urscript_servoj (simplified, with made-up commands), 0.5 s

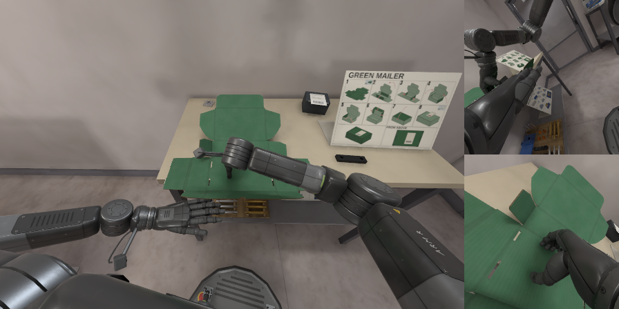R joints 69 4 -80 95 32 -86 75, 459 121 897, 0 7 -100, 98 20 1, 63, tips 14 9 124, 21 89 125, 4 86 124, -12 90 122, -27 92 108. L joints -33 82 -12 134 143 -14 -100, 235 171 852, 17 -44 -88, -35 81 -47, 29, tips 55 -104 75, 27 -143 97, 4 -153 102, -18 -145 97, -40 -123 86. Torso joints 294. Base. Head 13 45. Camera 88 21 1385, 66 16 -73, 23 -97 -1
right: servoj([1.2026, 0.0727, -1.3902, 1.6514, 0.5590, -1.4942, 1.3008])
right: rq_move(88)
right: set_thumb([0.014, 0.009, 0.124])
right: set_index([0.021, 0.089, 0.125])
right: set_middle([0.004, 0.086, 0.124])
right: set_ring([-0.012, 0.090, 0.122])
right: set_little([-0.027, 0.092, 0.108])
left: servoj([-0.5770, 1.4303, -0.2096, 2.3397, 2.4907, -0.2437, -1.7396])
left: rq_move(177)
left: set_thumb([0.055, -0.104, 0.075])
left: set_index([0.027, -0.143, 0.097])
left: set_middle([0.004, -0.153, 0.102])
left: set_ring([-0.018, -0.145, 0.097])
left: set_little([-0.040, -0.123, 0.086])
set_torso([0.294])
set_base([0.000, 0.000, 0.0000])
set_head([0.2285, 0.7823])

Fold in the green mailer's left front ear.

right: servoj([1.1895, 0.0757, -1.4014, 1.6476, 0.5521, -1.4848, 1.3049])
right: rq_move(73)
right: set_thumb([0.015, 0.006, 0.124])
right: set_index([0.021, 0.088, 0.125])
right: set_middle([0.004, 0.089, 0.125])
right: set_little([-0.028, 0.092, 0.108])
left: servoj([-1.1464, 1.3715, 0.4646, 2.3269, 2.2217, -0.3870, -1.3570])
left: set_index([0.026, -0.143, 0.097])
left: set_middle([0.005, -0.153, 0.101])
left: set_ring([-0.018, -0.144, 0.098])
left: set_little([-0.040, -0.123, 0.084])
set_base([0.000, 0.000, -0.0001])
